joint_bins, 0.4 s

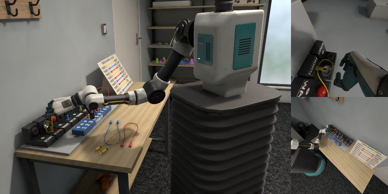R joints 18 22 77 5 -23 -46, 622 -463 850, 55 -66 -52, 81 56 16, 12, tips 17 28 106, 18 66 107, 6 44 74, -10 40 66, -21 39 60. Torso joints 336. Base. Camera 641 673 1307, -40 -85 -34, -90 43 -3

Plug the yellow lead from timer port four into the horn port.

128 132 125 174 128 50 31 128 128 128 128 128 128 128 128 128 128 128 128 128 128 128 128 128 128 128
